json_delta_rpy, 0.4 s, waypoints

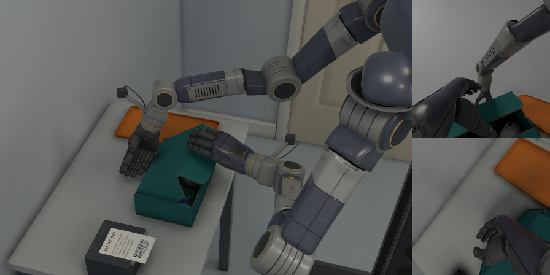R 653 55 85, 19 81 -56, 28 -59 -76, 17, tips 15 31 124, 21 62 125, 4 63 125, -13 63 122, -28 65 109. L 429 14 181, 66 -41 -63, -69 -1 -72, 96, tips 15 9 124, 21 -102 125, 4 -103 125, -13 -102 122, -28 -101 104. Base. Camera 184 1006 1121, 19 -72 -66, -96 -26 1

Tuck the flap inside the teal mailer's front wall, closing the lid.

{"right": {"position": {"x": 0.0, "y": -0.1, "z": 0.0}, "rotation": {"roll": 0.1, "pitch": 0.0, "yaw": -0.1}, "thumb": {"thumb_x": 0.0, "thumb_y": 0.1, "thumb_z": 0.0}, "middle": {"middle_x": 0.0, "middle_y": -0.4, "middle_z": 0.2}, "ring": {"ring_x": -0.4, "ring_y": 0.6, "ring_z": -0.1}, "little": {"little_x": 0.1, "little_y": -0.2, "little_z": 0.7}}, "left": {"position": {"x": 11.1, "y": 0.3, "z": 8.0}, "rotation": {"roll": 0.3, "pitch": 25.0, "yaw": 0.1}, "thumb": {"thumb_x": 0.3, "thumb_y": -0.7, "thumb_z": 0.6}, "index": {"index_x": 0.1, "index_y": 0.0, "index_z": 0.0}, "middle": {"middle_x": 0.0, "middle_y": -0.2, "middle_z": -0.1}, "ring": {"ring_x": 0.6, "ring_y": -0.4, "ring_z": -0.5}, "little": {"little_x": 0.1, "little_y": 0.0, "little_z": 0.0}}}
